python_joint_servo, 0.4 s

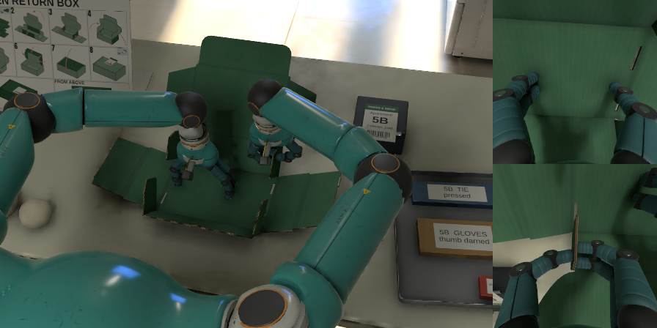R joints 104 48 -73 83 76 -80 -35, 622 -111 62, 21 0 -98, -8 100 -2, 0, tips 0 -10 130, 12 7 132, -12 5 130. L joints 109 39 -86 81 90 -76 -26, 550 41 18, 0 -1 -100, 2 100 -1, 106, tips 0 62 146, 12 -61 146, -12 -61 146. Torso joints 380. Base. Camera -245 -333 1061, 63 21 -75, 25 -97 -6
right.servo_j([1.809, 0.830, -1.280, 1.443, 1.325, -1.390, -0.616])
right.gripper.move(0.000)
right.move_thumb(0.000, -0.010, 0.130)
right.move_index(0.012, 0.007, 0.132)
right.move_middle(-0.012, 0.005, 0.130)
left.servo_j([1.904, 0.683, -1.501, 1.411, 1.579, -1.330, -0.452])
left.gripper.move(0.106)
left.move_thumb(0.000, 0.062, 0.146)
left.move_index(0.012, -0.061, 0.146)
left.move_middle(-0.012, -0.061, 0.146)
torso.move(0.380)
base.move(0.000, 0.000, 0.000)

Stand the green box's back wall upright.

right.servo_j([1.770, 0.889, -1.311, 1.623, 1.269, -1.354, -0.495])
right.move_thumb(0.000, -0.001, 0.125)
right.move_index(0.012, -0.003, 0.125)
right.move_middle(-0.012, 0.000, 0.129)
left.servo_j([1.886, 0.680, -1.506, 1.398, 1.572, -1.311, -0.455])
left.gripper.move(0.091)
left.move_thumb(0.000, 0.058, 0.147)
left.move_index(0.012, -0.058, 0.148)
left.move_middle(-0.012, -0.060, 0.146)
torso.move(0.379)
